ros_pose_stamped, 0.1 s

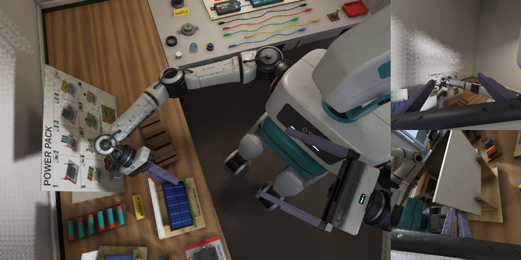R 502 -186 92, -37 75 -55, 58 -28 -77, 7. L 339 -10 437, 37 -93 -2, -90 -37 23, 128. Base. Camera 548 -33 895, -26 -28 -92, -75 66 1
right_pose: {position: {x: 0.5019, y: -0.1858, z: 0.0924}, orientation: {x: -0.801, y: -0.366, z: 0.013, w: 0.473}}
right_gripper: {position: 0.0070}
left_pose: {position: {x: 0.3391, y: -0.0095, z: 0.4371}, orientation: {x: 0.635, y: -0.329, z: 0.530, w: 0.455}}
left_gripper: {position: 0.1280}
base: {forward: 0.0000, left: 0.0000, turn_left: 0.000}

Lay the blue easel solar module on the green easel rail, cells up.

right_pose: {position: {x: 0.5001, y: -0.1850, z: 0.0874}, orientation: {x: -0.801, y: -0.367, z: 0.012, w: 0.473}}
right_gripper: {position: 0.0000}
left_pose: {position: {x: 0.3390, y: -0.0095, z: 0.4374}, orientation: {x: 0.635, y: -0.329, z: 0.530, w: 0.455}}
base: {forward: -0.0001, left: 0.0000, turn_left: 0.000}
